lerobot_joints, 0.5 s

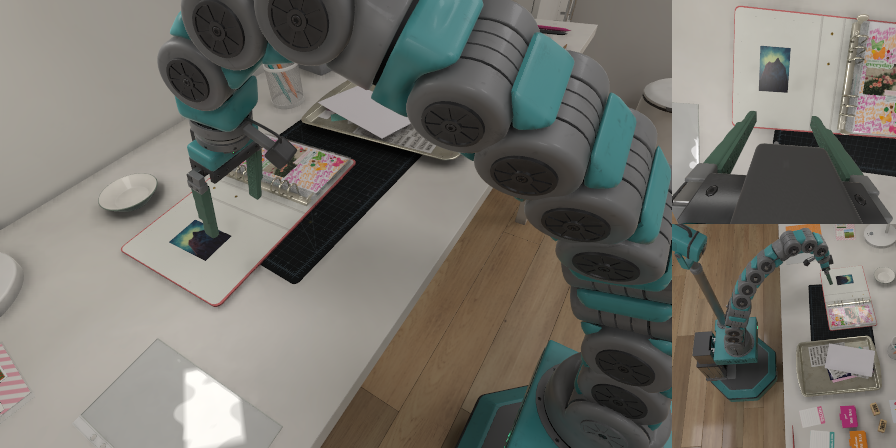R joints 2 7 -11 9 19 34 13, 591 175 840, 26 1 -97, 4 -100 0, 80. Torso joints 215. Camera 187 410 1210, 48 -53 -70, -80 -58 -11
{"j1.pos": 2.3, "j2.pos": 7.1, "j3.pos": -10.9, "j4.pos": 9.5, "j5.pos": 19.1, "j6.pos": 34.1, "j7.pos": 13.3, "grip.pos": 100, "t1.pos": 214.9}

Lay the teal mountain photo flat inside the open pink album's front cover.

{"done": true}
